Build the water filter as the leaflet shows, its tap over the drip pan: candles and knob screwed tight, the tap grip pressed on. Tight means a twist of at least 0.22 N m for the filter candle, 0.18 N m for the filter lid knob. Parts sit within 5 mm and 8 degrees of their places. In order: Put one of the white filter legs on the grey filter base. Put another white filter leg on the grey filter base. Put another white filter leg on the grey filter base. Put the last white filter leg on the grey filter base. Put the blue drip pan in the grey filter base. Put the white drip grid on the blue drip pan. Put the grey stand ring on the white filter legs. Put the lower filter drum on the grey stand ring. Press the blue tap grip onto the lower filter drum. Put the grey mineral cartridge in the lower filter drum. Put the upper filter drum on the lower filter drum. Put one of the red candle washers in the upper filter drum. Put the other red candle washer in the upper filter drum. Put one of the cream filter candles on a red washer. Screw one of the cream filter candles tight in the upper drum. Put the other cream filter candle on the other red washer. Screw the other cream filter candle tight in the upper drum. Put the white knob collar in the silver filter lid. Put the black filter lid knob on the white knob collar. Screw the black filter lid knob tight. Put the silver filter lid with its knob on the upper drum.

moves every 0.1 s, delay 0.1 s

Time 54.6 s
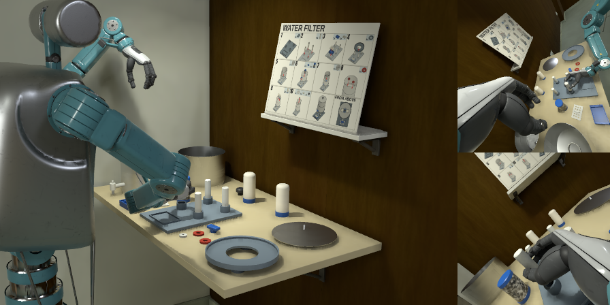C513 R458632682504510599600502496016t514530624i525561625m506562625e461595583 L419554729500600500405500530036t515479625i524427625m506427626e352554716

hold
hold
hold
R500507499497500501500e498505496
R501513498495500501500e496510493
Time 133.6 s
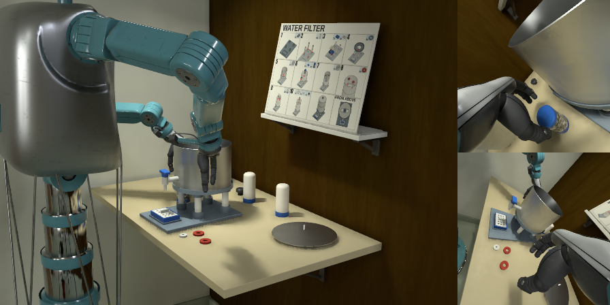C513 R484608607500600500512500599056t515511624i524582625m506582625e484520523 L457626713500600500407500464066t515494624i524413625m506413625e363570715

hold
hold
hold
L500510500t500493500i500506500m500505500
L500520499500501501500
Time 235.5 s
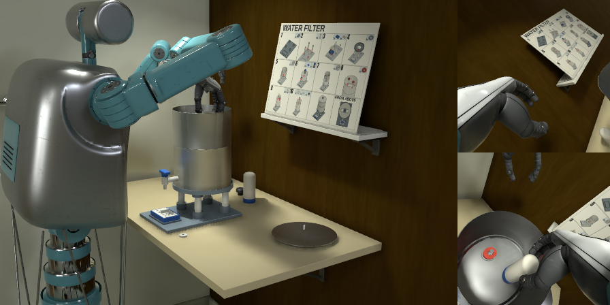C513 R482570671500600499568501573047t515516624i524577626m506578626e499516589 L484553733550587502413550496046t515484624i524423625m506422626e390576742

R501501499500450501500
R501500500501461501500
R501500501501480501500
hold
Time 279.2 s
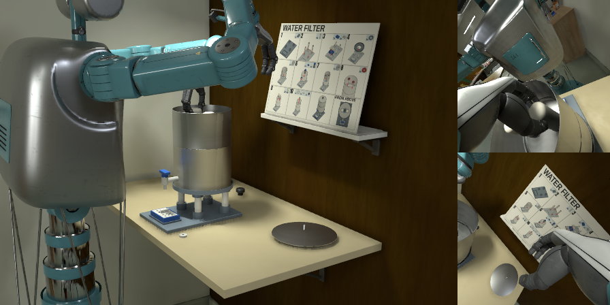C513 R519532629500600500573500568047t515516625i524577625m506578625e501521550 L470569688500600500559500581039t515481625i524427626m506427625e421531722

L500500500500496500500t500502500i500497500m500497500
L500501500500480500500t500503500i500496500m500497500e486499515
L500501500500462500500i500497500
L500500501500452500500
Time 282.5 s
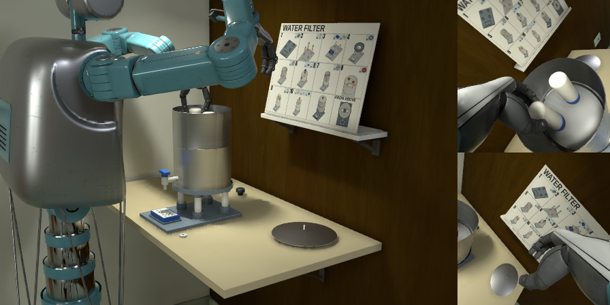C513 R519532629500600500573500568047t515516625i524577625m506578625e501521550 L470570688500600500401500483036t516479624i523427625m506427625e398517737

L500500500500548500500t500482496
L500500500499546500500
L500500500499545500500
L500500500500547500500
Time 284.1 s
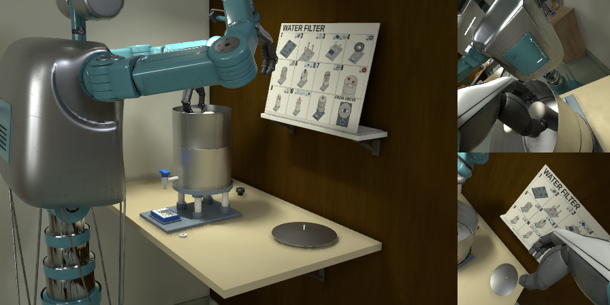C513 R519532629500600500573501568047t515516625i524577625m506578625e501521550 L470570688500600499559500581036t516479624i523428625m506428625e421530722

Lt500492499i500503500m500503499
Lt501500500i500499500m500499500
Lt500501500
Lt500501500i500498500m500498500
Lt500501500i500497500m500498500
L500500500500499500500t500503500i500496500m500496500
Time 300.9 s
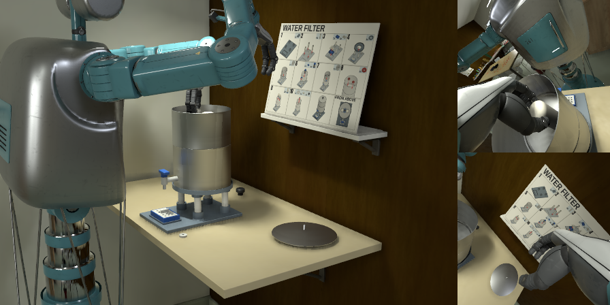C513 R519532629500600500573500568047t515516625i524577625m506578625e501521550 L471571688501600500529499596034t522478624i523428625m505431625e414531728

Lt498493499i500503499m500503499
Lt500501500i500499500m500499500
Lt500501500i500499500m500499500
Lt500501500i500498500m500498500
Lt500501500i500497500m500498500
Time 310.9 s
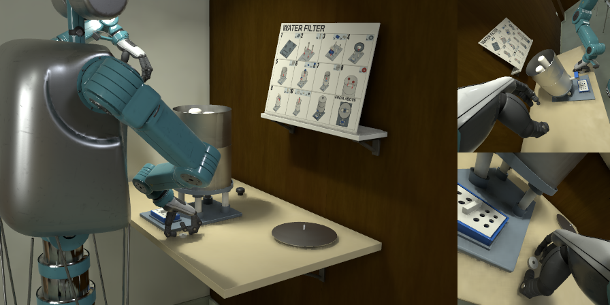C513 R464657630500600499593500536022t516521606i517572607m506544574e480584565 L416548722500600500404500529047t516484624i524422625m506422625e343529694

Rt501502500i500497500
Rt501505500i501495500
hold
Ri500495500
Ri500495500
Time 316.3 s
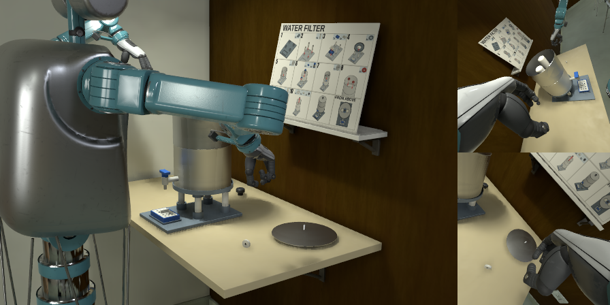C513 R520608599500600500573500568004t517533607i518560607m506544574e515542512 L416548722500600500404500529047t516484624i524422625m506422625e343530694

R497523509500497500500t499489500i498511500
R496534514500495500500t499488501i498513500
R495540516500494500500t499491501
R494544517500494500500t500495500
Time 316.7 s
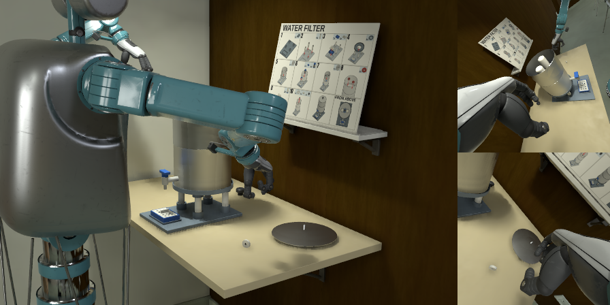C513 R519619603500600500570500572020t516522607i517572608m506544574e515547516 L416548722500600500404500529047t516484624i524422625m506422625e343530694

R493544517500494500500t500498499
R494542516500494500500
R495539515501494500500
R495533513501495500500
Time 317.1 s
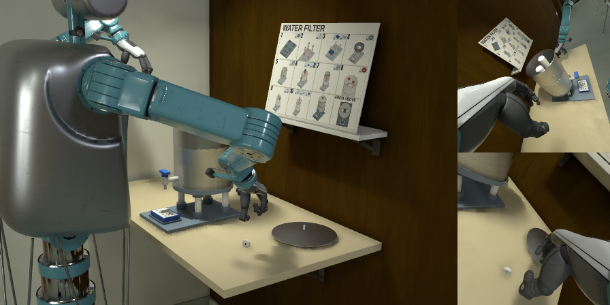C513 R516637610500600499563501578025t516519606i516575608m506544574e513557525 L416548722500600500404500529047t516484624i524422625m506422625e343530694

R496527510500496500500
R497519507
R498513505501498500500
R499507503
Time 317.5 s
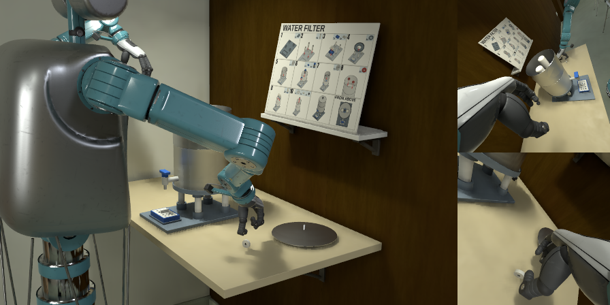C513 R514647614500600500559501581025t516519606i516575608m506544574e510564531 L416548722500600500404500529047t516484624i524422625m506422625e343530694

hold
hold
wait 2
R498506497499500499500
R497512495
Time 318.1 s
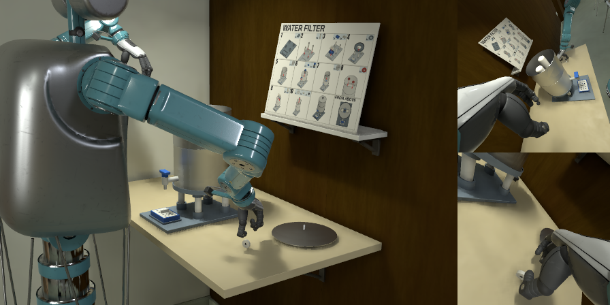C513 R514649615500600500558500581025t516519606i516575608m506544574e509565531 L416548722500600500404500529047t516484624i524422625m506422625e343530694

R498514497
R500511501
R502506504
R503502505
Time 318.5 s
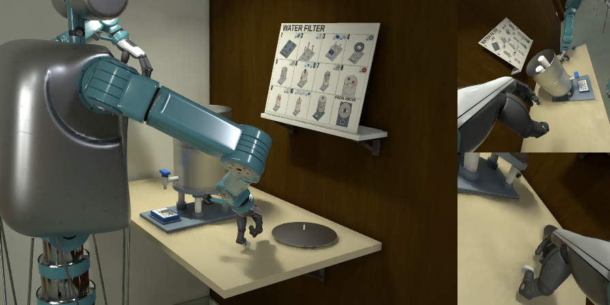C513 R514654614500600499558500581025t516519606i516575608m506544574e508568532 L416548722500600500404500529047t516484624i524422625m506422625e343530694

R503497503
R502494501
R500492498
R498491496
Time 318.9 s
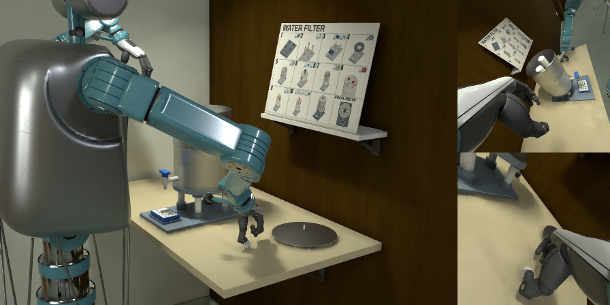C513 R515653615500600499558500581025t516519606i516575608m506544574e508567533 L416548722500600500404500529047t516484624i524422625m506422625e343530694

R498493496
hold
hold
hold
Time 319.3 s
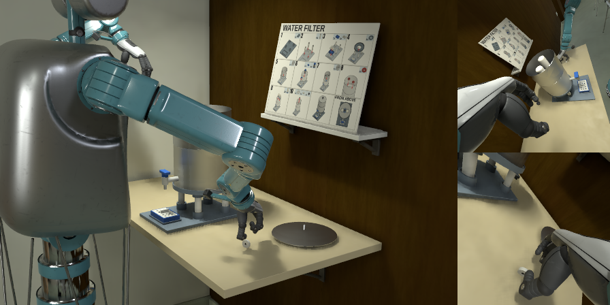C513 R514650614501600500558500581025t516519606i516575608m506544574e509566531 L416548722500600500404500529047t516484624i524422625m506422625e343530694

R498504498
R497508496501501501500
R498510497
R500509500500500500500
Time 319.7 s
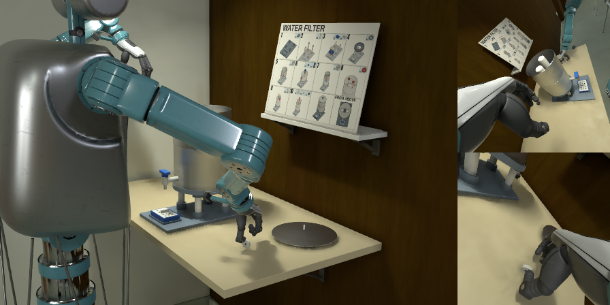C513 R513652613500600500559500581025t516519606i516575608m506544574e508567530 L416548722500600500404500529047t516484624i524422625m506422625e343530694

R502505504
R505502507
R506500508
R505500507
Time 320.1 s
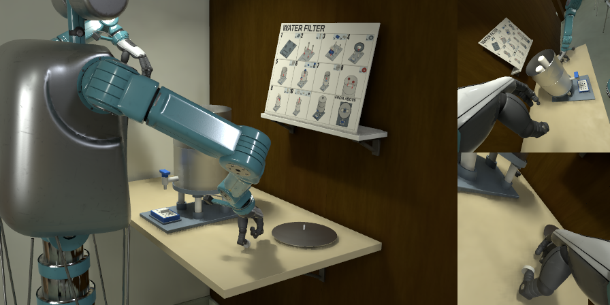C513 R515654615500600500559500581025t516519606i516575608m506544574e507568532 L416548722500600500404500529047t516484624i524422625m506422625e343530694

R503498504
R500496501
R497492495
R495489491
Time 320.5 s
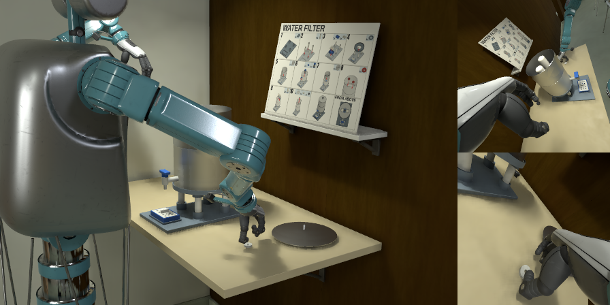C513 R515653616500600500559500581025t516519606i516575608m506544574e508568534 L416548722500600500404500529047t516484624i524422625m506422625e343530694

R496492493
hold
hold
hold
R500500499
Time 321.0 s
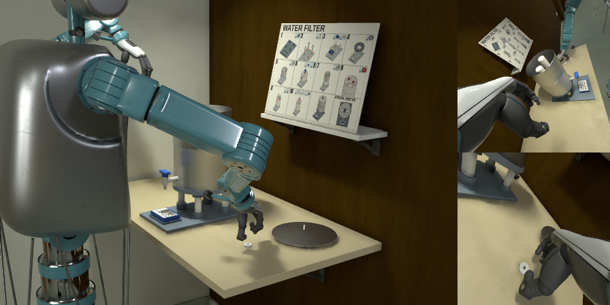C513 R514651614500600500559500581025t516519606i516575608m506544574e509566531 L416548722500600500404500529047t516484624i524422625m506422625e343530694

hold
R500501499t500502500i500498500
R498508498e499502501
R496515496
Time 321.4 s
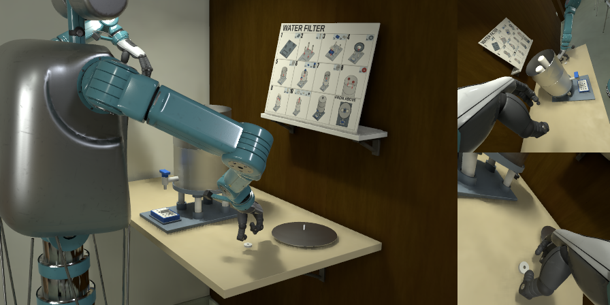C513 R514651613500600500559500581024t516520606i516574608m506544574e509566530 L416548722500600500404500529047t516484624i524422625m506422625e343530694

R497516497i500499500
R498512499t500502499i500497499m500500497
R499507500t500499500i500499500m500500501
Rt500499500i500501500m500500501
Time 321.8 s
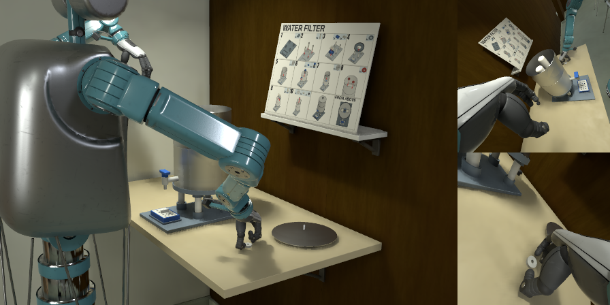C513 R513657612500600500559500581020t516522606i517571607m506544573e507569531 L416548722500600500404500529047t516484624i524422625m506422625e343530694

hold
Ri500501500
Rt500502500i500497500
Rt501505500i501495500
hold
Ri501495500
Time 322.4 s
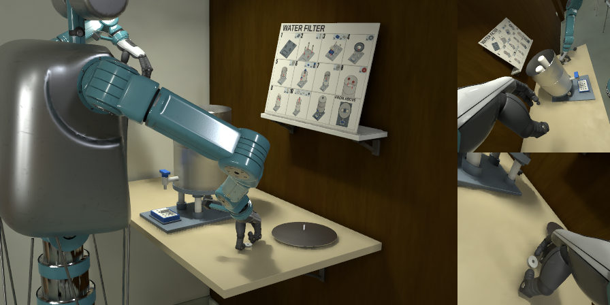C513 R513657612500600500559500581019t517523606i517570607m506544574e507570531 L416548722500600500404500529047t516484624i524422625m506422625e343530694

Rt500502500i500495500
hold
Rt500502500i500495500
Rt500503500i500495500
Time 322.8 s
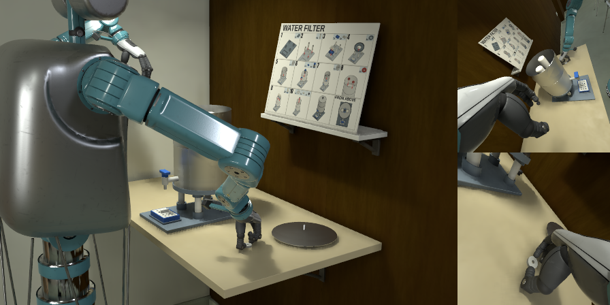C513 R513657612500600500559500581012t517527606i518564607m506544574e507570531 L416548722500600500404500529047t516484624i524422625m506422625e343530694

Rt501503500i501495500
Rt501500500i500499500
Rt500501499i500498499m500500499
Rt500503499i501497498m500500497
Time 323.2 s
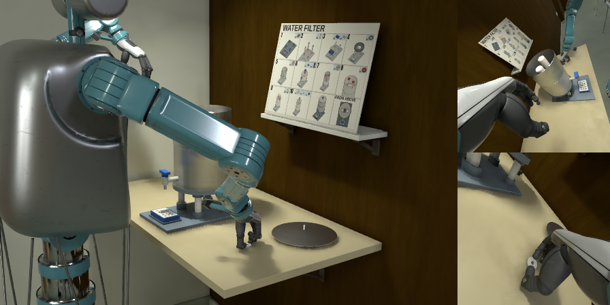C513 R513657612500600500559500581010t518528607i518561608m506544574e507570531 L416548722500600500404500529047t516484624i524422625m506422625e343530694

hold
Rt500504499i501496498m500500497
Rm500500497
Rm500500497
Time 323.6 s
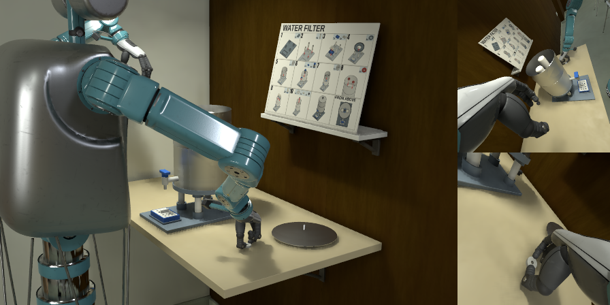C513 R513657612500600500559500581009t518529607i518562608m506544571e507570531 L416548722500600500404500529047t516484624i524422625m506422625e343530694

Rm500500497
R501500500
R501496500m500500497
R500491500
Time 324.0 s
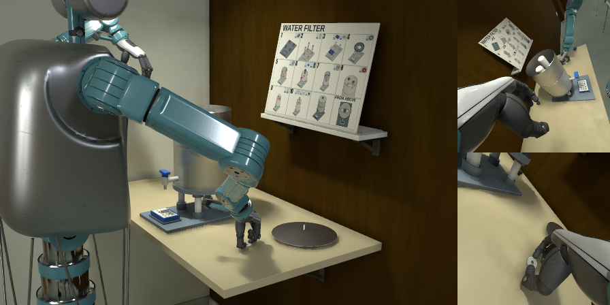C513 R513657612500600500559500581008t518530607i518562608m506544568e507569531 L416548722500600500404500529047t516484624i524422625m506422625e343530694

R500485500
R501478501
R506469503
R513461506
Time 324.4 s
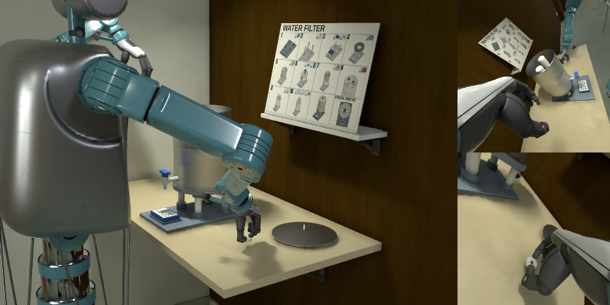C513 R513651612500600500559500581008t518530607i518562608m506544566e509566530 L416548722500600500404500529047t516484624i524422625m506422625e343530694

R521457510
R527455513
R530455514
R530455513
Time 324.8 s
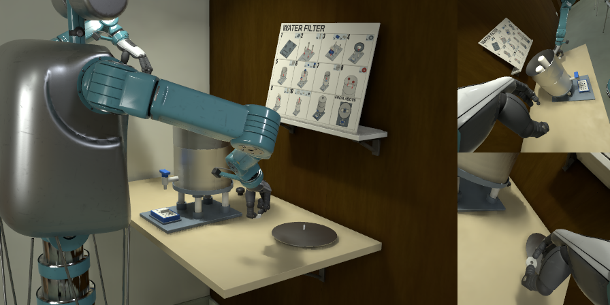C513 R521633616500600500559500581008t518530607i518562608m506544565e513554530 L416548722500600500404500529047t516484624i524422625m506422625e343530694

R530455513
R529455514t499502498m500501499
R527458513
R524463511
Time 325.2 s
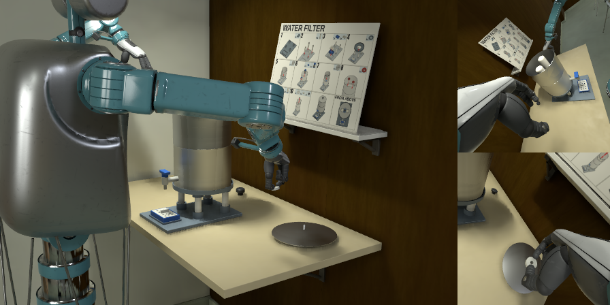C513 R534614622500600500559500581009t518530607i518562608m506544565e516542533 L416548722500600500404500529047t516484624i524422625m506422625e343530694

R519470509
R514478506
R508489503
R503496501
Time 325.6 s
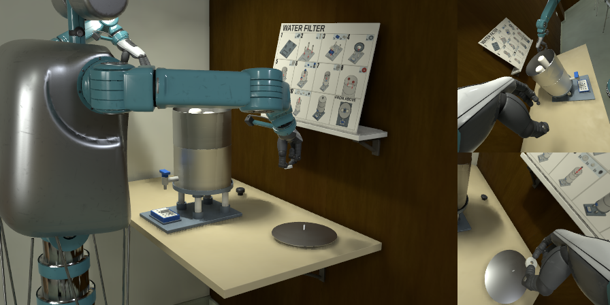C513 R542601626500600500559500581009t518530607i518562608m506545565e516536536 L416548722500600500404500529047t516484624i524422625m506422625e343530694

hold
hold
R500501500
R500505500e501503501 L500504500e501504500
R501511500e502512500 L501511500e501511501
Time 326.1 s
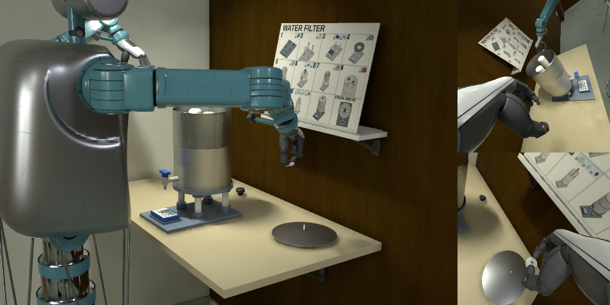C513 R543600626500600500559500581009t518530607i518562608m506545565e516535536 L416548722500600500404500529047t516484624i524422625m506422625e343530694

R500518501e504522499 L501518501e502519502
R500524501e506528498 L501523501e501523501
R501528500e506531498 L500527501e500524501
R501528500500500501500e506531498 L500527500500500500500e499523500
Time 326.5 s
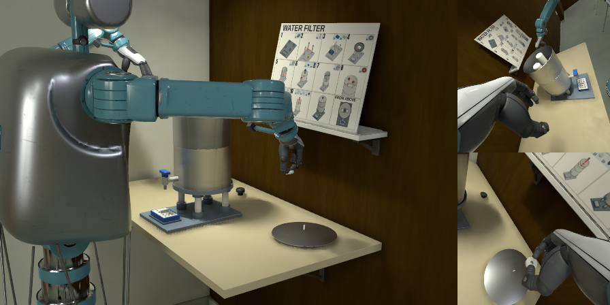C513 R543607626500600500559500581009t518530607i518562608m506545565e517543536 L416555723500600500404500529047t516484624i524422625m506422625e344537694

R500526500e506529498 L500526500e499522500
R500523500e506527498 L500523500e500520501
R500522499e506525498 L501521500e500518501
R500520500e506523498 L500519500e500516500
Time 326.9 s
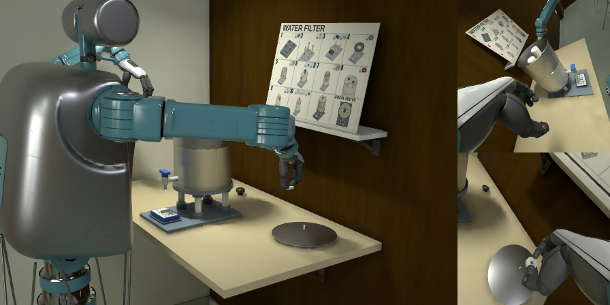C513 R543619626499600500559501581009t518530607i518562608m506545565e520556535 L416566723500600500404500529047t516484624i524422625m506422625e343546694

R500519500e506523499 L500519500e500516500
R500519500e506523499 L500519500e499516500
R500518500e506522499 L500518500e499514499
R500517500e506522499 L499518500e499513499
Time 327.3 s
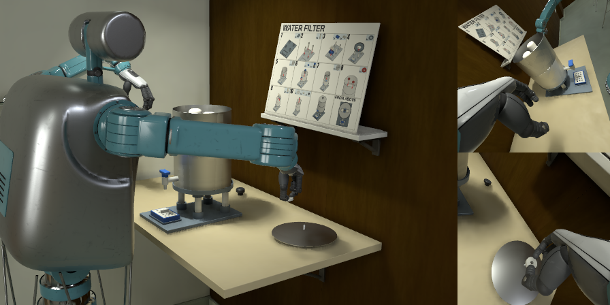C513 R543627626499600500559501581009t518530607i518562608m506545565e522566535 L417574723500600500404500529047t516484624i524422625m506422625e343553694

R499518500e506523499 L499518500e499512498
R500517500e506524498 L500517499e498512498
R500514500e507523498 L499515499e499511498
R500510499500500499500e507520498 L499510499e500511498
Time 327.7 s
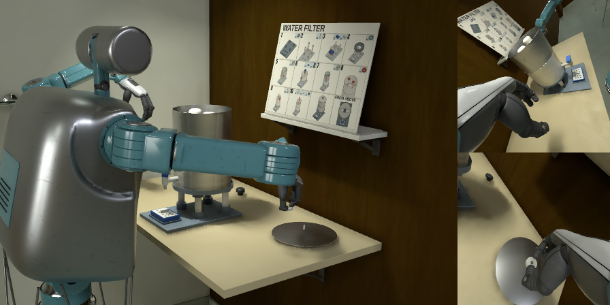C513 R543635626499600500559501581009t518530607i518562608m506545565e525576534 L416582723500600500404500529047t516484624i524422625m506422625e342559693

R500503500e504512498 Le499505499
L499500500
hold
hold
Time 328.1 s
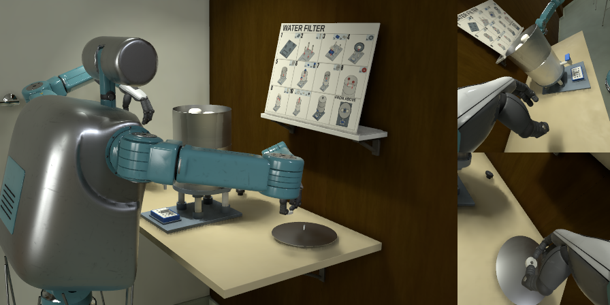C513 R544636626500600500559500581009t518530607i518562608m506545565e527581533 L416584722500600500404500529047t516484624i524422625m506422625e342561693

R500502500 L501502500
R501502501
R510505504
R520510509
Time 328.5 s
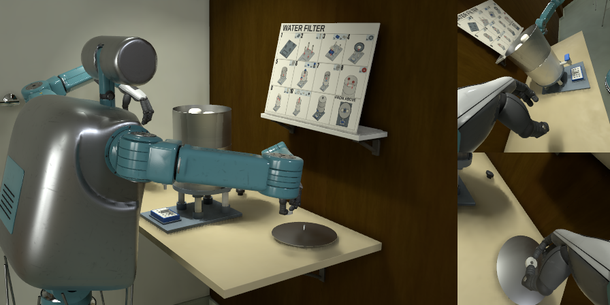C513 R544637626500600500559500581009t518530607i518562608m506545565e527581533 L416585722500600500404500529047t516484624i524422625m506422625e342561692

R524512511
R523511511
R519508508
R513505506
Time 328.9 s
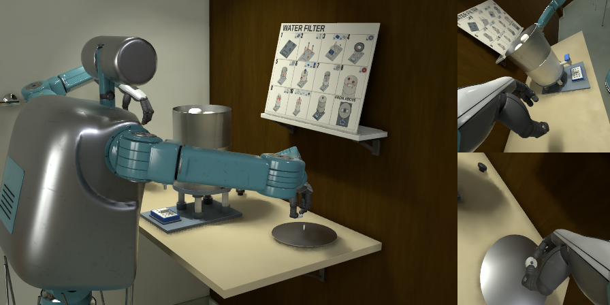C513 R553641630500600500559501581009t518530607i518562608m506545565e526583539 L416585722500600500404500529047t516484624i524422625m506422625e341561692

R507502503
hold
hold
hold
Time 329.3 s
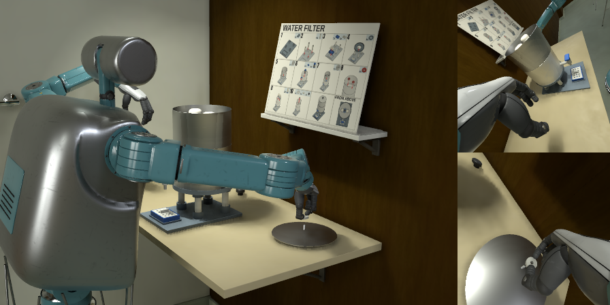C513 R556642632500600500558500581009t518530607i518562608m506545565e525584542 L416585722500600500404500529047t516484624i524422625m506422625e342561692

hold
R500508501
R500514502
R500514501
R500509501
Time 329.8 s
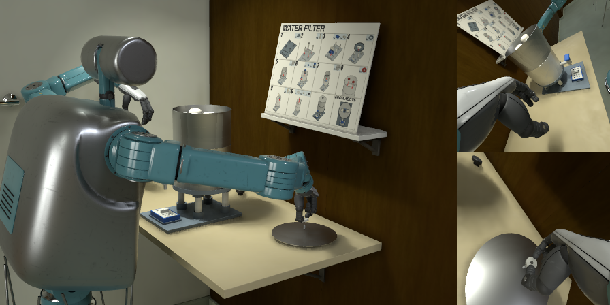C513 R556645632500600500559500581009t518530607i518562608m506545565e525585543 L416585722500600500404500529047t516484624i524422625m506422625e341561692

R500504500
hold
hold
R500505500
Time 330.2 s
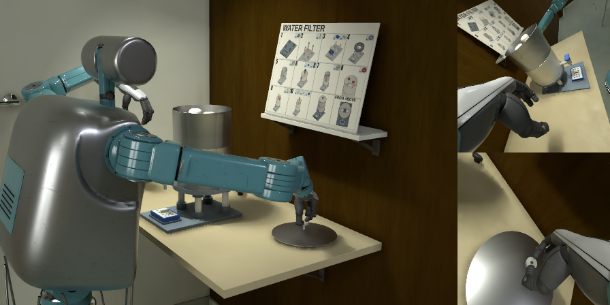C513 R556647633500600500559500581009t518530607i518562608m506545565e525586543 L416585722500600500404500529047t516484624i524422625m506422625e342561692

R500509500
R500507500
hold
hold
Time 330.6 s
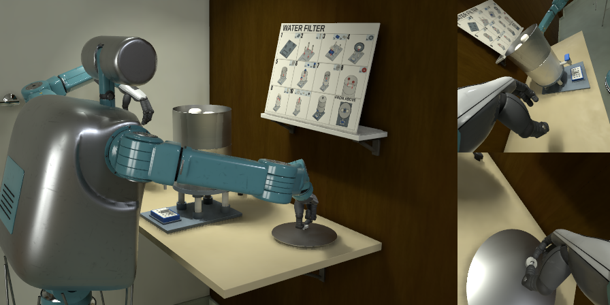C513 R556650632500600500559500581009t517530607i518562608m506545565e525588543 L416585722500600500404500529047t516484624i524422625m506422625e342561692

Ri501496499 L512508504500498500500t499501500i500499500
Rt500501500i500499500 L525517507500496500500
Rt500499500i500501500 L536525510500495500500
Rt500498500 L542528512500494500500
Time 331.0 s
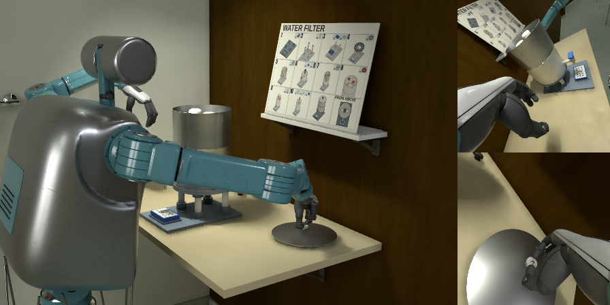C513 R556650632500600500559500581009t517530607i518562609m506545565e524588543 L421588724500600500404500527047t515485624i524422625m506422625e345563695

Rt500497500i500503499 L544529513500494500500
Rt500494500i499507499m500499504 L545529513501494499500
Rt500494501i499508500m500500506 L544529512501494499500
R500498500t500496500i499506500m500500506 L544529512501494500500e535521509
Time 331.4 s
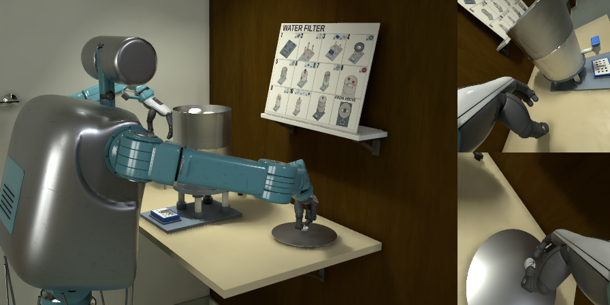C513 R556650633500600500559500581014t517526607i518566608m506545565e525588543 L439600729500600500402500518048t515485624i524422625m506422625e359575703

R500488500i499503500m500500505 L545529513501493500500
R500477500t499500499m500499504 L545530513501493499500
R500474500 L545530511500494499500
R500477500 L545529510501494500500
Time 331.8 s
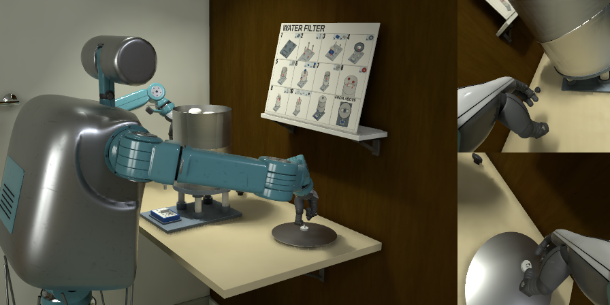C513 R556645633500600500559500581020t517523607i517572608m506544573e525585543 L458613734500600500400500509048t515485624i524422625m506422625e375584706

R500487500 L546528508501493500500
R500495500 L547527505501493499500
L548527502501493500500
L548525499501493500500
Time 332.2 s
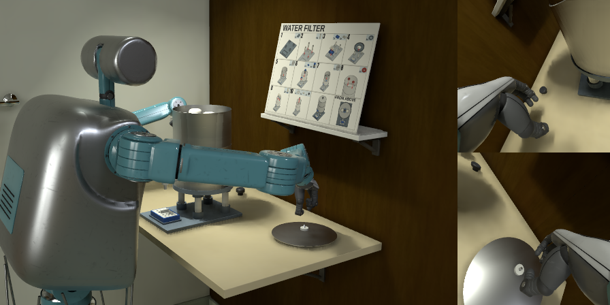C513 R556639633500600500559500581020t516523606i517572608m506543574e526582542 L478625738500600499400500500048t515485624i524422625m506422625e394590705

L548524495501494500500
L546522493501494499500
L541518492501494499500
L534514492501495499500
